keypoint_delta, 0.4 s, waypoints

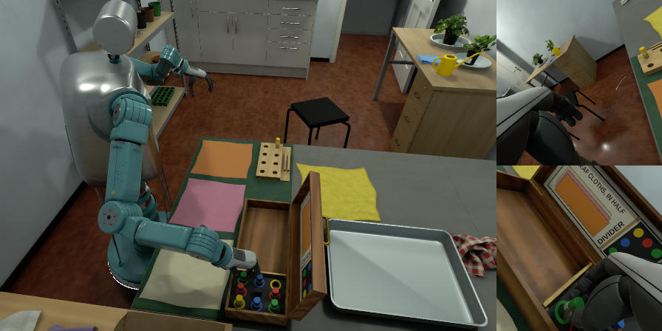R -12 856 487, 0 100 0, 99 0 13, 11, tips 15 33 124, 21 59 125, 4 60 125. L -218 700 1335, 8 100 4, -91 9 -41, 70, tips 15 -4 125, 21 -89 126, 4 -89 125. Base. Camera 927, 0 66 75, 100 0 0

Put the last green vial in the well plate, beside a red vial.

R500500500494500499507500501t500497500i500504500m500503500 L500500500496500498504500502t500500500i500500499m500500500 B500500500
